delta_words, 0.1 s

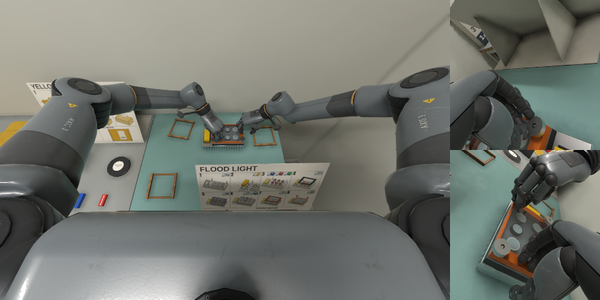R 108 614 435, -2 100 2, -99 -2 16, 32, tips 17 23 123, 26 71 124, 6 71 125, -13 40 67. L -49 607 394, 4 100 -2, -76 4 64, 0, tips 9 -43 119, 25 -61 125, 6 -53 124, -14 -43 57. Base. Head 0 62. Camera 696, 0 88 47, 100 0 0

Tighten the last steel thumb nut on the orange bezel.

R right 2 down 11 near 1 tipright 1 open 3i500504501m500500500r500500500 L left 4 down 3 away 2 tipaway 0 open 31t508523504i501489499m500484501r500502507 B500500500 E500500
